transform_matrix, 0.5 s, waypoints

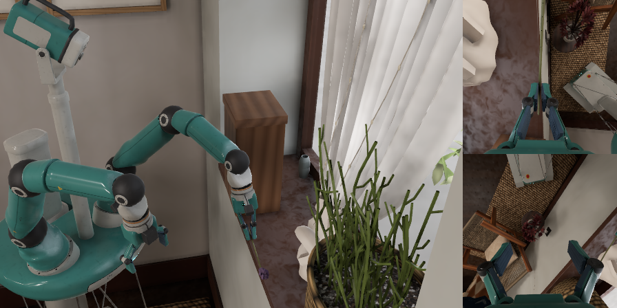R 518 -161 186, -1 16 -99, 17 97 16, 96. L 633 156 85, 27 -9 -96, -75 -64 -15, 6. Camera 1169 -795 1011, -46 73 -51, 84 54 0
right matrix: -0.985 0.170 -0.014 0.518 0.166 0.972 0.164 -0.161 0.042 0.159 -0.986 0.186; gripper: 0.096
left matrix: 0.601 -0.754 0.266 0.633 -0.764 -0.640 -0.088 0.156 0.236 -0.151 -0.960 0.085; gripper: 0.006

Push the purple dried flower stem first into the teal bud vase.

right matrix: -0.858 0.511 -0.058 0.503 0.406 0.742 0.533 -0.078 0.316 0.434 -0.844 0.251; gripper: 0.079
left matrix: 0.506 -0.728 0.462 0.561 -0.618 -0.680 -0.395 0.137 0.601 -0.085 -0.794 0.140; gripper: 0.000
